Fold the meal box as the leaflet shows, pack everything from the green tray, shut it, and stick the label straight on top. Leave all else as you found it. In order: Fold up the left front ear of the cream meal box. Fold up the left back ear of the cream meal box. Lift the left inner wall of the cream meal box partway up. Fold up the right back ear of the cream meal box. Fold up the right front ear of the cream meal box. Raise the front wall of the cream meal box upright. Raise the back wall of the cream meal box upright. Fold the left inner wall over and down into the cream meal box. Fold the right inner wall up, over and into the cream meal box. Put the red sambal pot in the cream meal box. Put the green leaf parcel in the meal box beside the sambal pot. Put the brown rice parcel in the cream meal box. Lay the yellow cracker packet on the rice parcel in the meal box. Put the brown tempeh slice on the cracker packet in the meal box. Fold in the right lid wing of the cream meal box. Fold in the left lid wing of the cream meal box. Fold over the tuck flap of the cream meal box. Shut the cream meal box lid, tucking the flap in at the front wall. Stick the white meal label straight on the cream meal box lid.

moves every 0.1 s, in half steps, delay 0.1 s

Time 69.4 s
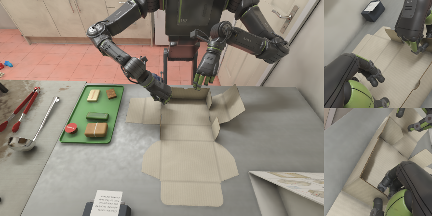C551 R502637374500600500600500495000t517536605i520549606m506545563r490543556l478542551e428586428 L541617381496599491539510592027t515474624i523432625m506432625r490460566l479461560e626594414

L505512529497446500500
L504530525497456500500
L501546517497470500500
L500554507500486500500e494524512
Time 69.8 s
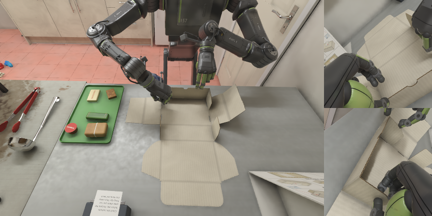C551 R502637374500600500600500495000t517536605i520549606m506545563r490543556l478542551e428586428 L542623386499599487502513599027t515474624i523432625m506432625r490460566l479461560e616601413

L501554502e508518514
L503550498e511516514
Rt503513494i503487489 L502542499
L502522499
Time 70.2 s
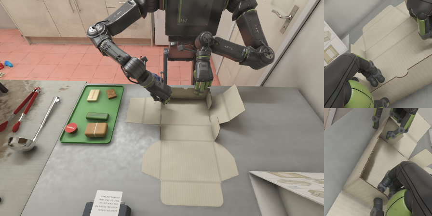C551 R502637374500600500600500495000t517536605i520549606m506545563r490543556l478542551e428586428 L542633386500599488501512599027t515474624i523432625m506432625r490460566l479461560e617605416

hold
hold
Lt500498500i500502500m500503500
Lt500495500i500505500m500505500
Lm500505500
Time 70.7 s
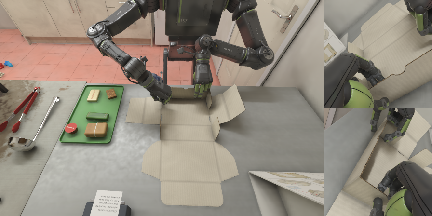C551 R502638374500600500600500495000t517536605i520550606m506545563r490543556l478542551e428586428 L542634386499599488501512599023t515472624i524434625m506435625r490460566l479461560e618605417

Lt500496500i500505500m500505500
Lt500496500i500505500m500505500
Lt500496500i500505500m500505500
Lt500496500i500505500m500506500
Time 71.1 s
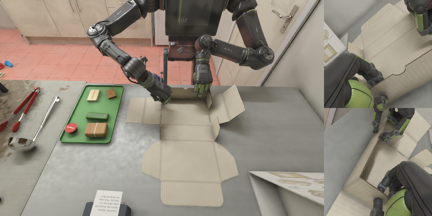C551 R502638374500600500600500495000t517536605i520550606m506545563r490543556l478542551e428586428 L542634386499599488501512599012t515467624i524441625m506441626r490460566l479461560e618605417

Lt500498500i500505500m500506500
Lt500501500i500505500m500506500
Li500506500m500505500
L500502500t500494499i500502499m500502499l500500499
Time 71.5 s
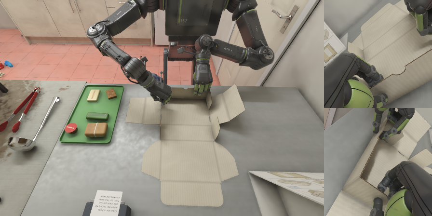C551 R502638374500600500600500495000t517536605i520550606m506545563r490543556l478542551e428586428 L542634386499599488501512599005t515467625i524447626m506448626r490460566l479461560e618605417

L500508500t501483495i498506497m499506496r500500498l500499498
L501512502t503472490i497510495m499510494r500500497l501500497
R501512504 L501514502t504470486i497512494m499512492r500500497l501499497
R501512504 L502516499i498511495m499512493r500500497
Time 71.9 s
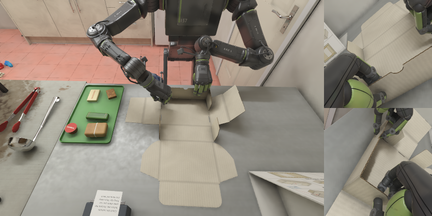C551 R502638374500600500600500495000t517536605i520549606m506545563r490543556l478542551e428586428 L542635386499599487501513599000t514462624i522450624m506450624r490460564l479461558e618606417

L502516499r500500497l501500498
Lt505473487l500500498
Rt503513496i503486489 L503518500r500500497l500500498
R501514504
L503518498t505472487r500499497l500499498
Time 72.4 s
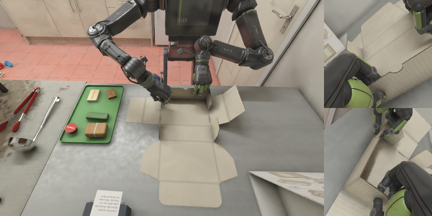C551 R502638374500600499600500495000t517536605i520549606m506545563r490543556l478542551e428586428 L541636386499599487501513599000t514461623i524451624m504450624r490460560l479460555e618606417

L503520498
hold
Lr500499498l500499498
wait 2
R499508506t502509497i502491494 Lr499498499
R499504506t500502499i500498498
R501502504t500498500i500501500
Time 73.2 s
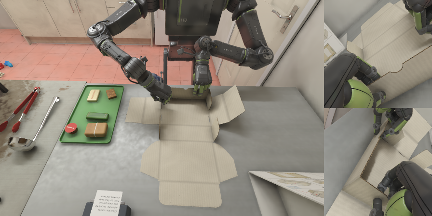C551 R502638374500600499600500495000t517536606i520549606m506545563r490543556l478542551e428587428 L541636386499599487501513599000t514461623i524451624m504450624r490458556l478458551e618606417

R500498503t500496500i500503500
R500476497t500494501i499509500m500500501r500500501l500500501
R502450486497500500500t499486500i497521501m500499505r500498504l500498504
R501444462487500500500t500490501m500499506r500499503l500499503
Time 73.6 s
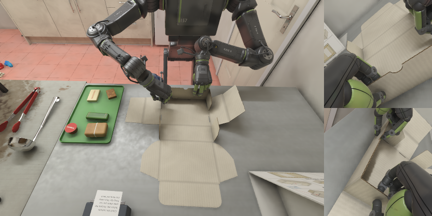C551 R502634374500600500600500496005t517530606i519556606m506545563r490543557l478542551e428585427 L541636386499599487501513599000t514461623i524451624m504450624r490457556l478458551e618606417

R498452438476502501500t500495500i498511501m500500506r500498506l501498505
R495468418467502503500m500500506l501500503
R495480408461502502500i500501501m500499505r500500504l500500503
R497488404460500500500m500499504r500500502l500500502e516500485
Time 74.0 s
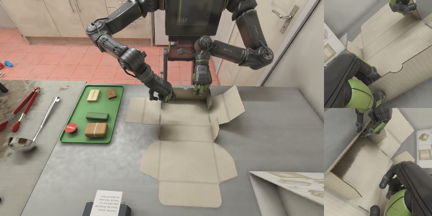C551 R501626362499599484600500495020t517523607i517571607m506544570r490540562l478540556e430583425 L541636386499599487501513599000t514461623i524451624m504450624r490457556l478458551e618606417

R496496410463500501500r500500502e518502484
R499518430474502502500r500500502l501500501
R498538451486502501500l501500501
R499548466r500500501
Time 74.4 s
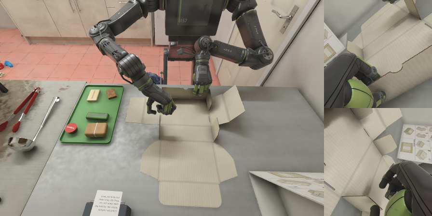C551 R501627342499591459600499494019t517523606i517571608m506543574r490541565l478540558e435585421 L541636386499599487501513599000t514461623i524451624m504450624r490457556l478458551e618606417

R501548474
R502530486l500499501
hold
R500500500
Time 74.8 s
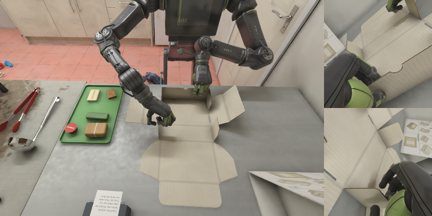C551 R500635337499591458600498494019t517523606i517571608m506543574r490540566l479539559e438588420 L541636386499599487501513599000t514461623i524451624m504450624r490457556l478458551e618606417

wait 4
R500500500
hold
hold
hold
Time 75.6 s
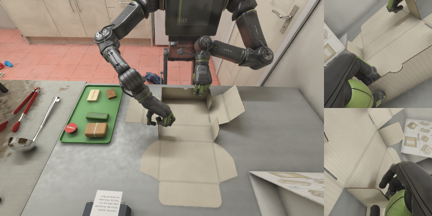C551 R500635337499591458600498494019t517523606i517571608m506543574r490540566l478539560e438588420 L541636386499599487501513599000t514461623i524451624m504450624r490457556l478458551e618606417

R498494497t500505500i500495500
R495488494498500501500
R495490494i501495500
Rt501502500i501495500
Ri501495500
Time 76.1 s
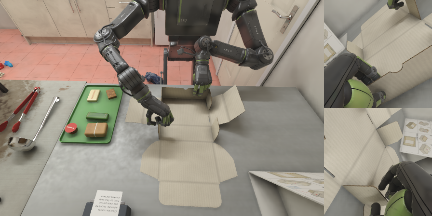C551 R499633336498590457600499494012t517527607i518566608m506543574r490540566l478539560e438588420 L541636386499599487501513599000t514461623i524451624m504450624r490457556l478458551e618606417

Rt500502500i500495500
Rt500503500i500495500
Rt500504500i500495500
Rt500504500i501495500
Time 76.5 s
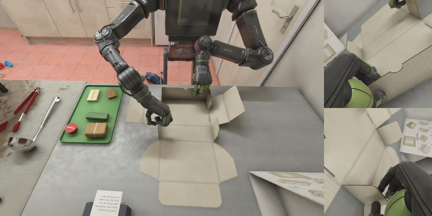C551 R499633336498590457600499494006t517530607i518560608m506543574r490540566l478539560e438588420 L541636386499599487501513599000t514461623i524451624m504450624r490457556l478458551e618606417

Rt500504500i501495500
Rt500503500i501495500
Rt500503500i500495500
Rt500503500
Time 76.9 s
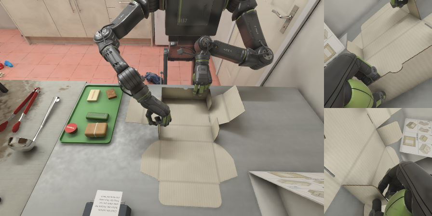C551 R499633336498590457600499494000t517535607i519554608m506543574r490540566l478539560e438588420 L541636386499599487501513599000t514461623i524451624m504450624r490457556l478458551e618606417

Rt500503499
Rt500504499i500499499
Rt501502498i501496497
Rt501507496i502491494m500500497r500500497l501501498
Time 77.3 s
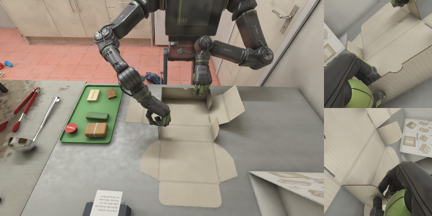C551 R499633336498590457600499494000t517538606i519552608m506543574r490540566l478539560e438588420 L541636386499599487501513599000t514461623i524451624m504450624r490457556l478458551e618606417

Rt502512492i503486490
Rt501514492i503486490m500500497r500500497l501501497 L503518500
Ri503485490m500500497r500500497l501500497
Rm500500497
Rm500500497r500500497l500500498
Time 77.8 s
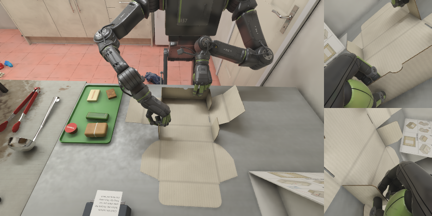C551 R499633336499590457600499494000t518538606i519551608m506543570r490540562l479540556e438588420 L541636386499599487501513599000t514461623i524451624m504450624r490457556l478458551e618606417

Rt502514491m500500497r500500497l500500498
hold
Rm500500497r500501497l500501498
hold
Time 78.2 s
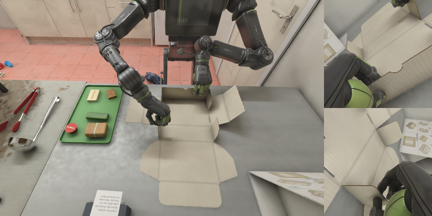C551 R499633336499590457600499494000t518538606i519550608m506543565r490541558l479540553e438588420 L541636386499599487501513599000t514461623i524451624m504450624r490457556l478458551e618606417

hold
Rm500501498r500501499l500501498
R501494512496500501500
R502484532488500504500
R502482552484502505500m500501499r499501499
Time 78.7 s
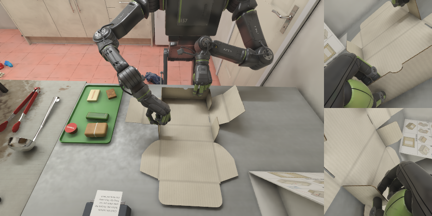C551 R499632338498589455600499494000t518538606i519550608m506544563r490542557l478541551e437588420 L541636386499599487501513599000t514461623i524451624m504450624r490457556l478458551e618606417

R503484560479502506500
R505492562475502507500
R508502560472502506500 L504518499
R509510554469500506500 L504518499502498499500
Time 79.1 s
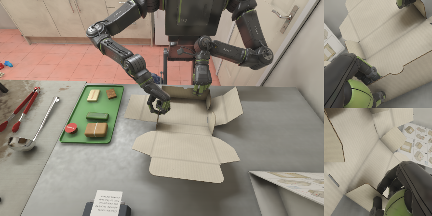C551 R499630351492578438600503491000t518538606i519550609m506545562r490542556l478542551e425588432 L541636386499599487502513599000t513461623i524451624m504449624r490457556l478458551e618606417

R506516548468500507500
R505520539466502508500
R506524534465504507500
R505526526465504507500e500550546
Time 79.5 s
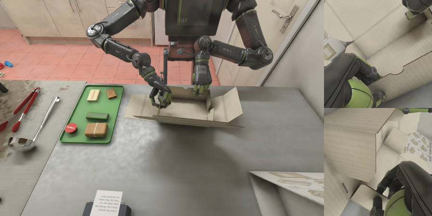C551 R499631358488562422599505489000t518538606i519550609m506545562r490542556l478542551e421592440 L541636386499599487501513599000t513461623i524451624m504449624r490457556l478458551e618606417

R504526522466504508500t502514492i504485488r500501500
R504520515475504507500
R502514506487502503500 L504520499
hold
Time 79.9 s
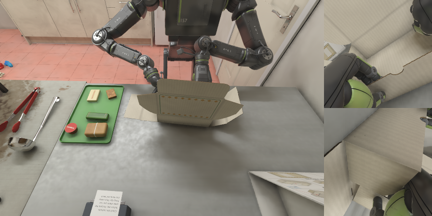C551 R500634362484542411599506485000t518538606i519550609m507545562r490543556l478542551e422603450 L541636386499599487501513599000t513461623i524451624m504449624r490457556l478458551e618606417

hold
hold
R500506497
R500510497
R500514497
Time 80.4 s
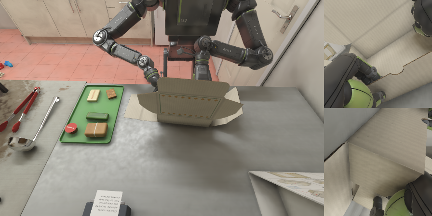C551 R500634362484542411599506485000t518538606i519550609m507545562r490543556l478542551e422604451 L541636386499599487501513599000t513461623i524451624m504449624r490457556l478458551e618606417

R499514496
R499512496
R498514494
R498516494
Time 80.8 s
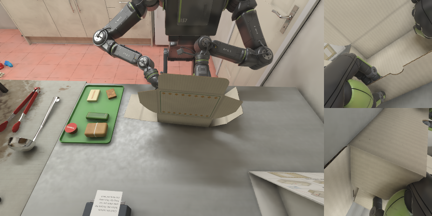C551 R500635362484543411599505485000t518538606i519550609m507545562r490543556l478542551e422604451 L541636386499599487501513599000t513461623i524451624m504449624r490457556l478458551e618606417

hold
R498516494
R498516494
L504520499
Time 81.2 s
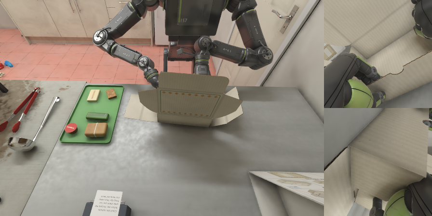C551 R500636362484543411599505485000t518538606i519550608m507545562r490543556l478542551e422604450 L541636386499599487501513599000t513461623i524451624m504449624r490457556l478458551e617606417

R498516494
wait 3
Rt501514493i504485487
hold
hold
R498516494498502501500
R498516494503502500500
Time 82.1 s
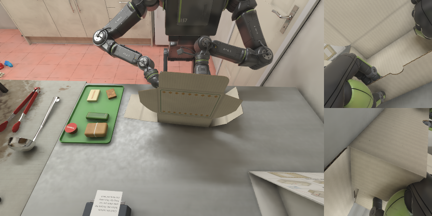C551 R500636362484544412599506485000t518538606i519550608m507545562r490543556l478542551e422603450 L541636386499599487501513599000t513461623i524451624m504449624r490457556l478458551e618606417

R498516494506500501500
R497514492507500502500
R496514491506502501500
hold
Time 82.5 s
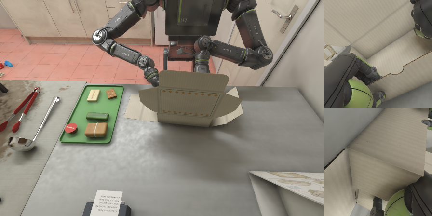C551 R500636363484548414599506485000t517537606i519550608m507546561r490543556l478542551e422602449 L541636386499599487501513599000t513461623i524451624m504449624r490457556l478458551e618606417

R497516492
hold
R497516492
hold
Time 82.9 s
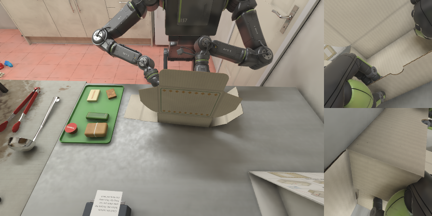C551 R500636363484548414599506485000t517537606i519550608m507546561r490543556l478542551e422602449 L541636386499599486501514599000t513461623i524451624m504449624r490457556l478458551e618606417

L504522499
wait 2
L503504498t503486495i498505498m501507497
R496518491 L504488499t500501500i500501500m500501500
R496518491 L502488499t500502500i500498500m500498500
L502492499t499504500i500496500m499496500
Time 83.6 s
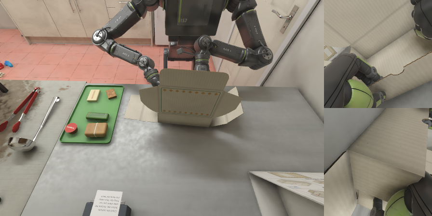C551 R500637362484548414599506485000t517537606i519550608m507546561r490543556l478542551e422602449 L541634386500599488501512599000t514463623i524450625m504448625r490457556l478458551e617606417

Rt502515491i503486489 Lt500510500i502485501m499488500r500501502l500501501
L500492500t501522501i501477501m500480500r501504503l501503503
L500470500t501522501i501475501m502477501r500501505l501502505
L500446500500502500500i499483500m503482500r500501504
